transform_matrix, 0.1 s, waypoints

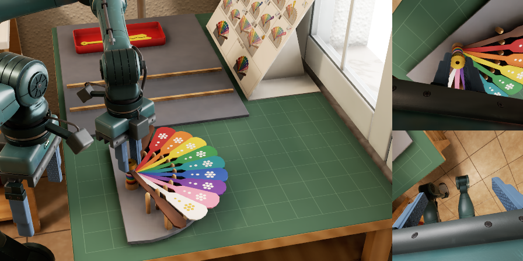R 385 -158 196, 0 0 -100, 0 -100 0, 110. L 449 103 75, 1 1 -100, 52 85 1, 22. Base. Camera 715 -800 808, -12 81 -58, 99 15 0
right matrix: 1.000 -0.001 0.000 0.385 -0.001 -1.000 0.001 -0.158 0.000 -0.001 -1.000 0.196; gripper: 0.110
left matrix: -0.854 0.520 0.014 0.449 0.520 0.854 0.006 0.103 -0.009 0.012 -1.000 0.075; gripper: 0.022
base: 0.000 0.000 0.000

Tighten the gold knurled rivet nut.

right matrix: 1.000 0.000 0.001 0.385 0.000 -1.000 0.002 -0.158 0.001 -0.002 -1.000 0.196
left matrix: -0.742 0.670 0.002 0.449 0.670 0.742 0.001 0.103 0.000 0.002 -1.000 0.074; gripper: 0.000
